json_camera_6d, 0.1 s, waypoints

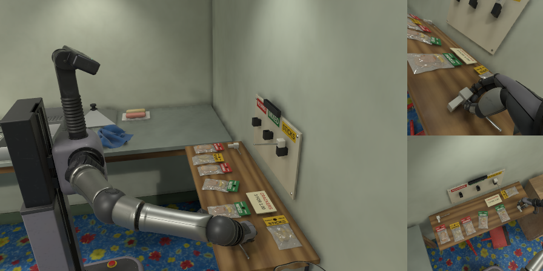R 104 304 952, -7 67 74, 86 -33 39, 13, tips 12 25 104, 20 55 106, 5 46 105, -8 34 55. Base. Camera 688, -2 -91 -41
{"arm": {"position": [0.104, 0.304, 0.952], "rotation": [-0.509, -0.661, 0.551, 0.857, -0.334, 0.391], "gripper": 0.013, "thumb": [0.012, 0.025, 0.104], "index": [0.020, 0.055, 0.106], "middle": [0.005, 0.046, 0.105], "ring": [-0.008, 0.034, 0.055]}, "base": [0.000, 0.000, 0.000]}

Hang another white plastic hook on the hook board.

{"arm": {"position": [0.104, 0.304, 0.952], "rotation": [-0.502, -0.662, 0.556, 0.861, -0.327, 0.389], "gripper": 0.000, "thumb": [0.013, 0.030, 0.103], "index": [0.019, 0.051, 0.104], "middle": [0.005, 0.044, 0.104], "ring": [-0.009, 0.034, 0.054]}, "base": [0.000, 0.000, 0.000]}
